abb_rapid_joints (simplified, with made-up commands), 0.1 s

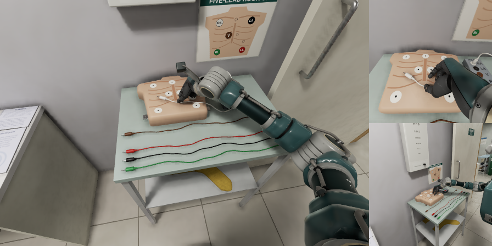R joints 51 41 -50 101 40 -63 78, 641 -88 70, 16 51 -84, 95 -31 0, 9, tips 15 30 124, 15 64 125, 6 43 73, -10 40 64, -21 39 59. Torso joints 612. Base. Head -10 50. Camera 129 -17 529, 63 -11 -77, -17 -99 0
MoveAbsJ [50.6,41.1,-50.2,101.0,39.9,-63.2,77.5], v10, fine, tool0;
g_MoveTo 9.2;
Set_thumb [15.2,29.6,124.0];
Set_index [15.3,64.4,125.4];
Set_middle [6.0,43.3,73.4];
Set_ring [-10.3,40.4,64.1];
Set_little [-21.4,38.8,59.5];
Set_torso [611.7];
Set_base [0.0,0.0,0.0];
Set_head [-9.9,50.0];

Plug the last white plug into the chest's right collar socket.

g_MoveTo 8.7;
Set_thumb [15.2,29.8,124.0];
Set_index [15.0,64.1,125.0];
Set_middle [5.7,43.5,73.5];
Set_ring [-10.3,40.4,65.5];
Set_little [-20.9,38.8,59.2];
Set_base [-0.1,-0.2,0.0];
